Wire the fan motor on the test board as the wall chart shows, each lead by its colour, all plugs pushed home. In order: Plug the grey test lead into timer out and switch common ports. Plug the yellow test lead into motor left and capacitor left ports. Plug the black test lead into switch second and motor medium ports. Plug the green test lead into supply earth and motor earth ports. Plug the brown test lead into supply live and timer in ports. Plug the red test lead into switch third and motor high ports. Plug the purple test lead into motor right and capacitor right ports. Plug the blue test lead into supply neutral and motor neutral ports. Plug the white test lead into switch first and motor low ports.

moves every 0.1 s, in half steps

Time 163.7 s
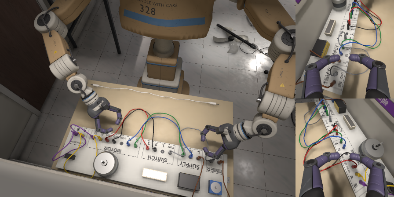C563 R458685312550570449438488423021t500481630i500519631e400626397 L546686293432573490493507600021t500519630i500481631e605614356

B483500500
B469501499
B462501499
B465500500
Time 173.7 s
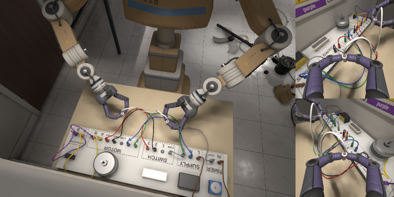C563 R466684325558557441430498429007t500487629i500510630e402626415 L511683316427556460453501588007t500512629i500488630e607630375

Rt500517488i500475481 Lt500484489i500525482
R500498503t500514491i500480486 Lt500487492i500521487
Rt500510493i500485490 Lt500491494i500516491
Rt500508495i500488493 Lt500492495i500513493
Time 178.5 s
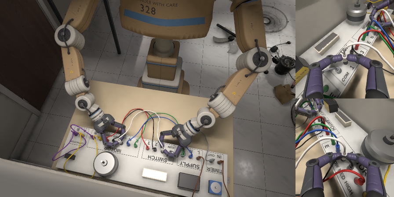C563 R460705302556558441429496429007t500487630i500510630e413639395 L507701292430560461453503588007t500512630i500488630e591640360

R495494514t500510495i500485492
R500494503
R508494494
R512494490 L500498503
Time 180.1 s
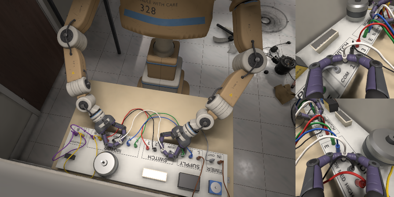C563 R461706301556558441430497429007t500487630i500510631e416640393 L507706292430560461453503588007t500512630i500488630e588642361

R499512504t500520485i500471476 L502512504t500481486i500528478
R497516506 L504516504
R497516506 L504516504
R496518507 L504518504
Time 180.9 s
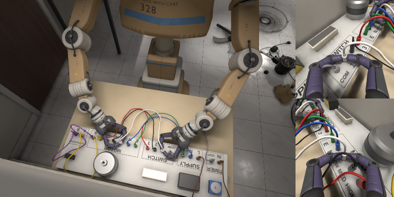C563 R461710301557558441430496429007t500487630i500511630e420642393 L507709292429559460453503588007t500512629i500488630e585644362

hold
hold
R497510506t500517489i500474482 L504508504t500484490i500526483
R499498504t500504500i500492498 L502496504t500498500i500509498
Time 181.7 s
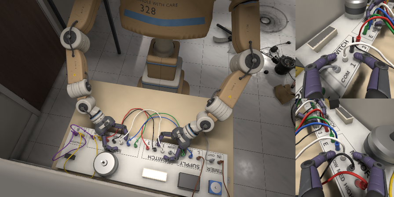C563 R461708300558559444432496427052t500465638i500533640e419640392 L507708292428560464457503590052t500535639i500467640e586643361

R499456510500478500500t500497501i500509501 L506456508500532500500i500491500
R496442510499476499500i500502500 L510444510500534500500t500498499i500501499
R493428510499476499500e498452482 L517430511500532500500i500506499
R492422517501480501500i500499500e480446489 L520422516503526497500t500501501
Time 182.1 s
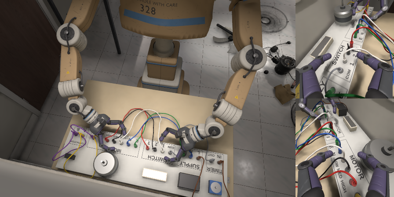C563 R460698302567558454445496417062t500462639i500541640e418632389 L509697293422560482480503598063t500538639i500459640e583633357

R490420537510490512500t500499500e452438505 L527420530505514486500t500501501
R487426561519500523500i500498500 L536428550507502471500e562434489
R481446586522504529500 L548448566507496466500e566442496
R478474597524504530500 L558474576509496464500
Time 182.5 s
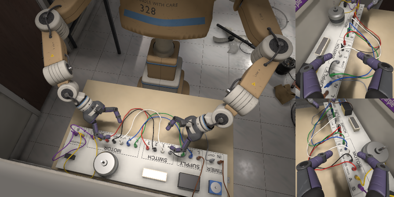C563 R457684313558572462447498415062t500461639i500540640e404619394 L516684302432573488484502599062t500539640i500461640e597620355

R477492601525504532500 L561492578509496464500
R477502593524504530500 L558502573510496466500
R484502559516502518500 L537502545506496479500
R494500521
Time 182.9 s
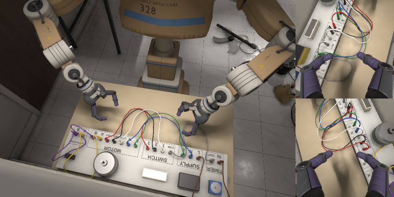C563 R452684331542586471445499417061t500461639i500539640e397614398 L527683316450586490481501598062t500539640i500461640e605616356

L502498504
hold
hold
hold
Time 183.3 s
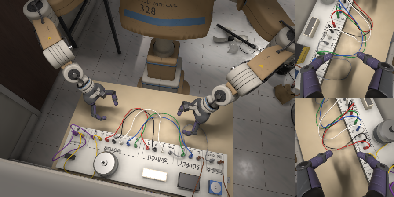C563 R452684331542587473445500417061t500461639i500539640e397614398 L527684316450586490481500598062t500539640i500461640e605615356

hold
hold
hold
hold
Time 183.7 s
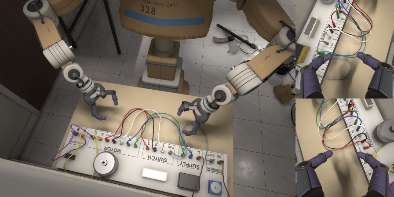C563 R452684331542587473445500417061t500461639i500539640e397614398 L527683316451586490481500598062t500539640i500461640e605615356

hold
hold
hold
hold
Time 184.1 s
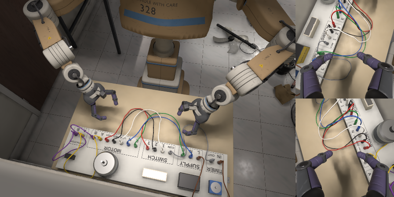C563 R452684331542587473445500417061t500461639i500539640e397614398 L527683316451586490481500598062t500539640i500461640e605615356

done
